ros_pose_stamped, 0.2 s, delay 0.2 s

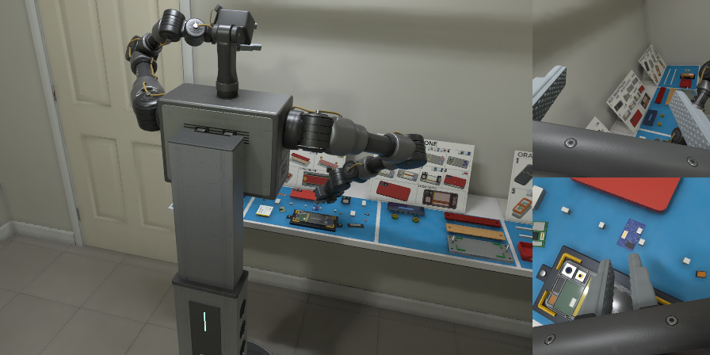R 493 -243 72, 48 37 -80, 60 -80 0, 17. L 406 27 736, 46 -88 -7, -82 -39 -42, 110. Base. Camera -1124 -441 1033, 85 23 -47, 28 -96 3
right_pose: {position: {x: 0.4930, y: -0.2428, z: 0.0724}, orientation: {x: -0.898, y: -0.301, z: -0.302, w: 0.103}}
right_gripper: {position: 0.0172}
left_pose: {position: {x: 0.4061, y: 0.0274, z: 0.7357}, orientation: {x: 0.528, y: -0.506, z: 0.646, w: 0.217}}
left_gripper: {position: 0.1100}
base: {forward: 0.0000, left: 0.0000, turn_left: 0.000}

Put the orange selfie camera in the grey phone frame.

right_pose: {position: {x: 0.5033, y: -0.2608, z: 0.0725}, orientation: {x: -0.940, y: -0.153, z: -0.301, w: 0.051}}
left_pose: {position: {x: 0.4064, y: 0.0276, z: 0.7354}, orientation: {x: 0.528, y: -0.506, z: 0.646, w: 0.217}}
